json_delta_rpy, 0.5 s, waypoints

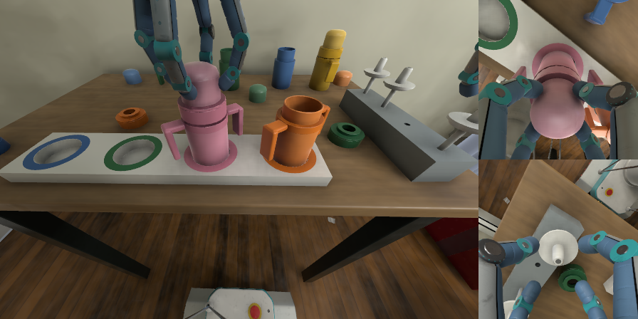R 345 -289 933, 0 0 -100, 19 98 0, 53, tips 0 -32 123, 34 0 123, 0 33 123, -34 0 123. L 354 56 937, 0 0 -100, 99 -12 0, 43, tips 0 27 123, 28 0 123, 0 -30 123, -29 0 123. Base. Camera 158 3 1001, 71 2 -71, 3 -100 0

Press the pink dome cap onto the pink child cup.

{"right": {"position": {"x": -0.2, "y": -0.4, "z": -22.8}, "grip": 0.10, "thumb": {"thumb_x": 0.0, "thumb_y": 22.3, "thumb_z": 0.1}, "index": {"index_x": -21.3, "index_y": 0.0, "index_z": 0.2}, "middle": {"middle_x": 0.0, "middle_y": -20.8, "middle_z": 0.1}, "ring": {"ring_x": 21.4, "ring_y": 0.0, "ring_z": 0.2}}, "left": {"position": {"x": -0.3, "y": -0.2, "z": 19.2}, "grip": 0.64, "thumb": {"thumb_x": 0.0, "thumb_y": 22.8, "thumb_z": 0.0}, "index": {"index_x": 21.6, "index_y": 0.0, "index_z": 0.1}, "middle": {"middle_x": 0.0, "middle_y": -21.6, "middle_z": 0.0}, "ring": {"ring_x": -21.5, "ring_y": 0.0, "ring_z": 0.0}}}
